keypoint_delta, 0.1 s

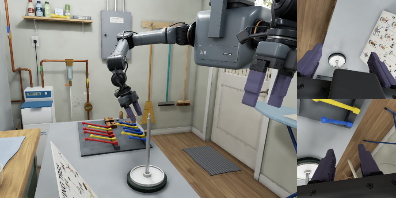R -50 367 1097, 43 90 -2, 56 -25 79, 45. L 262 117 486, -16 99 -1, -84 -14 -53, 94. Base. Camera 550, 1 24 97, 100 -4 0

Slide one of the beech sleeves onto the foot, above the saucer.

R483505544500505528526482489 L500500500500500500500500500 B500500500
